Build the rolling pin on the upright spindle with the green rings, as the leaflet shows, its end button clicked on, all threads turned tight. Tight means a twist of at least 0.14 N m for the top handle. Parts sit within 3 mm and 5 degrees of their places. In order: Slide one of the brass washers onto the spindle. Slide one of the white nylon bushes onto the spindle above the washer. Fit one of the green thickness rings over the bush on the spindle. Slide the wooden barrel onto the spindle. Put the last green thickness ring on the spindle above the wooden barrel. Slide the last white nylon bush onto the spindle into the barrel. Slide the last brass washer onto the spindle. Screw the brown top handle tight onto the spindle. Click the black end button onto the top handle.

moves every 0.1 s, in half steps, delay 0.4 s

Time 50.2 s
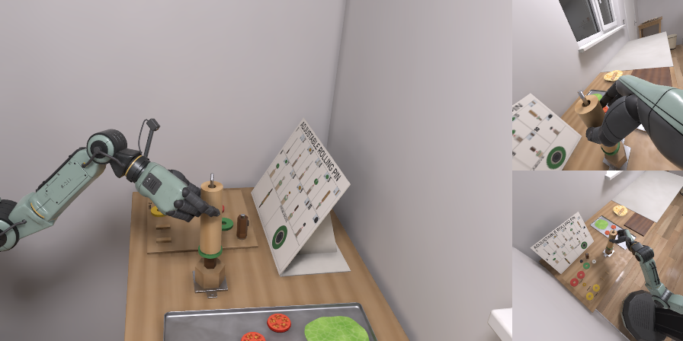C528 R484656502576557531538501407027t519524648i520586650m508554576r487551568e360682510

Rt500497500i500503500
Rt500494500i500508500m500499504r500499503
Rt501492500i500509500m500498508r500498507
Rt501495500m500498509r500497508
Rm500499508r500498508
Rm500500506
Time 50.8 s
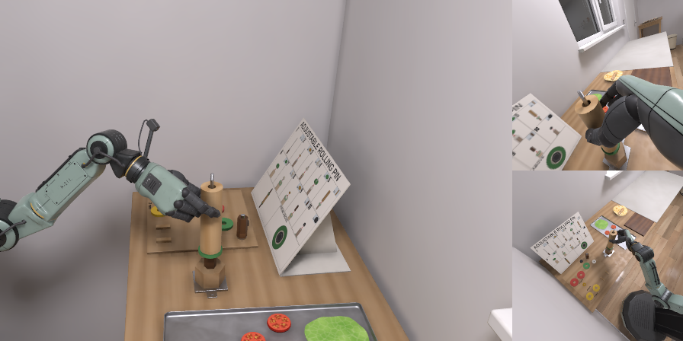C528 R484656502576557531538501407032t519521648i519589650m508554576r487551568e360682510

Rr500500503
Rm500501502r500500502
hold
Rm500500501
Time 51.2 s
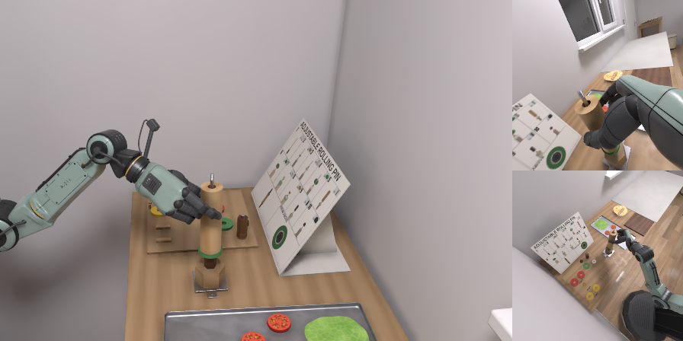C528 R484656502576557531538501407041t520514648i519597650m508552586r487548577e360682510

hold
R497500499
R484496493
R470492488t500502500i500498500
R460492485t500505500i500495500
R456494487t500505500
R457506504499500503500t500505500i500495500
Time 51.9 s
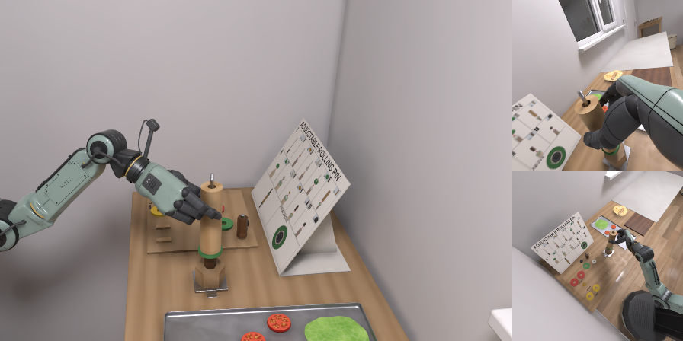C528 R484656502576557531538501407041t520514648i519597650m508552590r487548580e360682510

R457522523t500504500i500495500
R462538545498502505500t500504500
R466550562498504507500t500499500i500500501
R480554574497504508500t500504500i500495500m500500499r500500499
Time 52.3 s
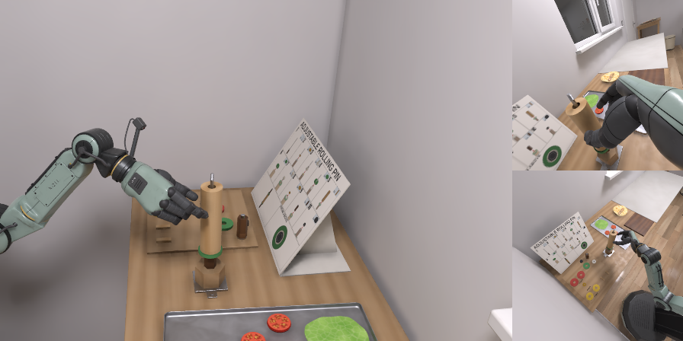C528 R475655500576557531538501407036t520518649i519593650m508552590r487548580e355684509

R494556579497502508500t500500501i500499500m500501500r500501500
R513554583497502510500t500502500i500496499
R526552582497504510500i500501500m500500501r500500501
R536548582497504510500
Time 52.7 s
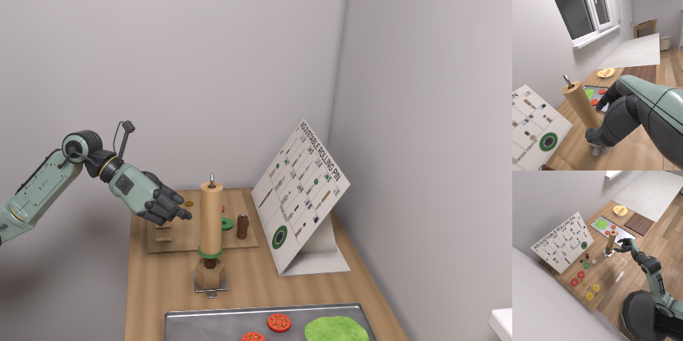C528 R467662508574560529536501407030t520522649i520590650m508552589r487548580e346688513

R540546581497502510500
R539544579497502510500
R537544578497502508500
R531544574497502508500
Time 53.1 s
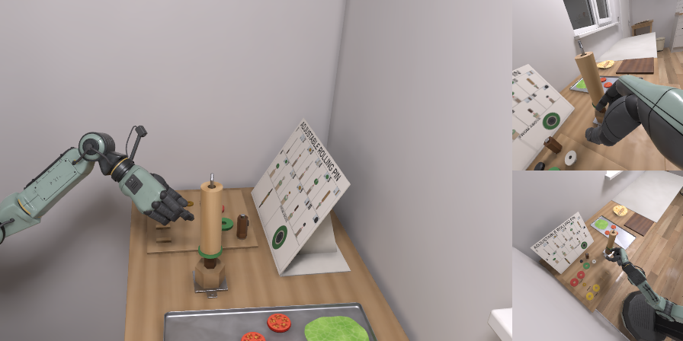C528 R468674526571565526533500406028t520523649i520587650m508553589r487549580e346688519

R523542566498502507500
R516540558498502505500
R509536552500502504500
R507530540
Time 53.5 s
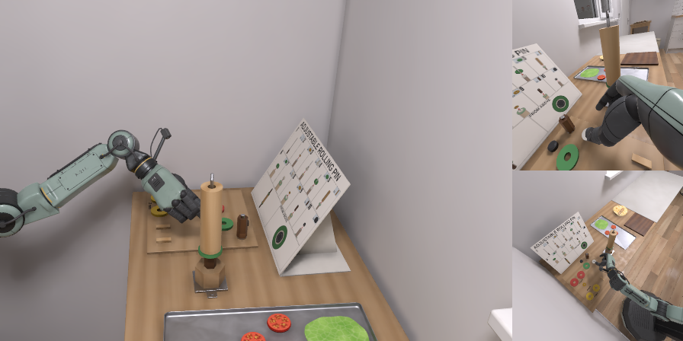C528 R477685544567571522531500405028t520523649i520588650m508552590r487548580e354683528

R506524526499500503500
R503512514
hold
hold
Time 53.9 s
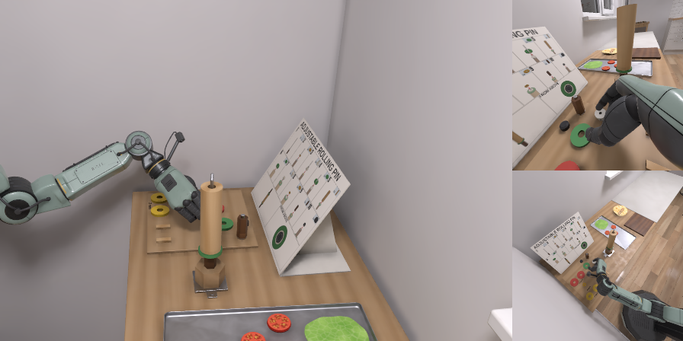C528 R481694557565574519529500404028t520523649i520588650m508552590r487548580e359679535

hold
R514510503
R529520508
R531524509
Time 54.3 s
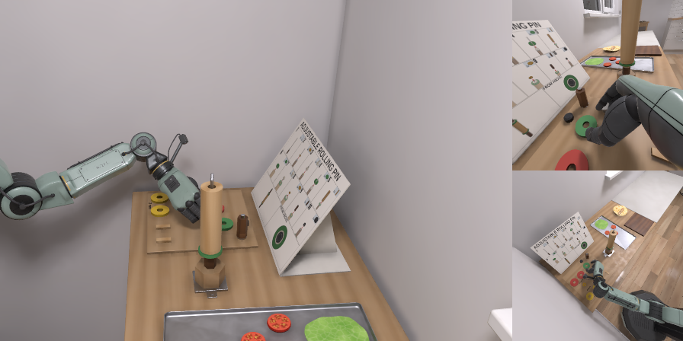C528 R482697561564574519529500404028t520523649i520588650m508552590r487548580e360677537

R527524509t500502500i500498500
R515522505t500505500i500495500
R505516502i500495500
R500510500t500504500i500495500
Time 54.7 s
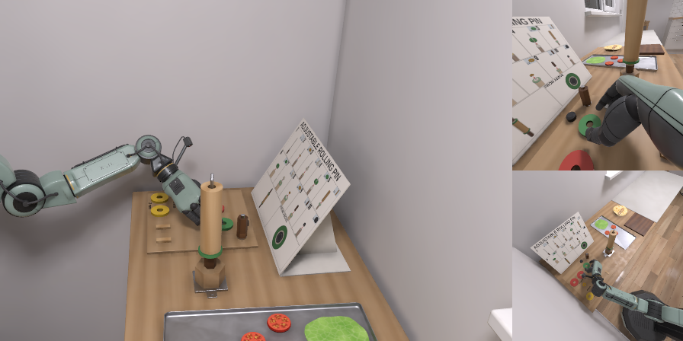C528 R486700562564575519529500404028t520523649i520588650m508552590r487548580e362676538

R500504500t500504500i501494500
hold
Rt500504500i500499500
Rt500502499i500496499r500500499
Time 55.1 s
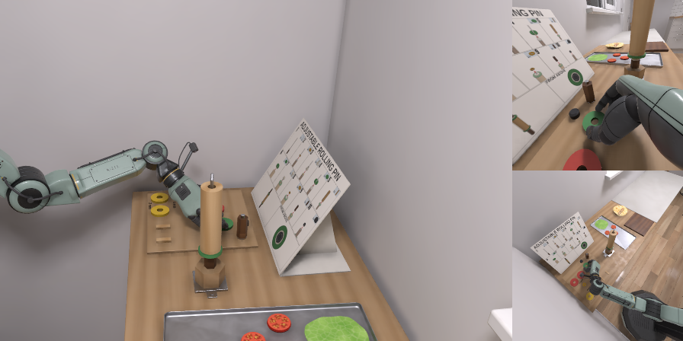C528 R489705563564575519529500404022t520528649i520584650m508552590r487548580e365673539

Rt500506499i501492498m500500497r500500497
Rt500510498i501487497m500499496r500500496
Rt500512498
Ri501487497m500500496r500500496
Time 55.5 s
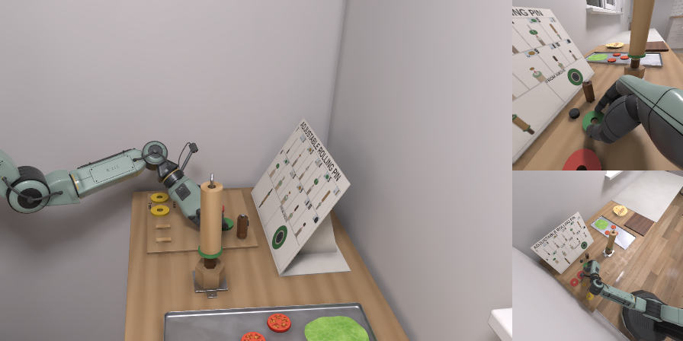C528 R489705563564575519529500404019t520529649i520582651m508552590r487548580e365673539

Rm500500496
R500500500m500500496r500500497
R500492500m500500496r500501497
R499480498t500510498i502489498m500500496r500501497
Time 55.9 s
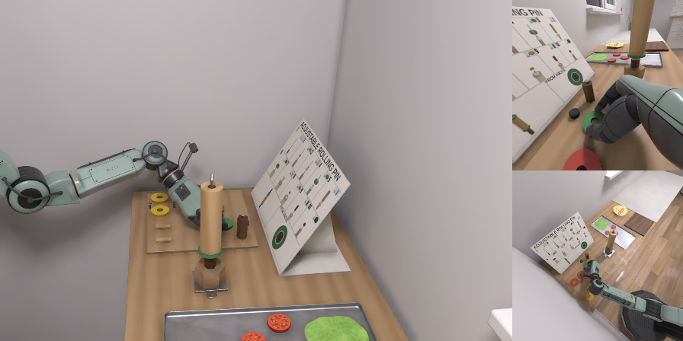C528 R489705563564574519529500404019t520529649i520581650m508551586r487548576e365673539

R500462489t500507498i501493498m500500496r500501497
R498448479t500505499i501494499m500501498r500501498
R496434467
R495420459t501506499m500501501
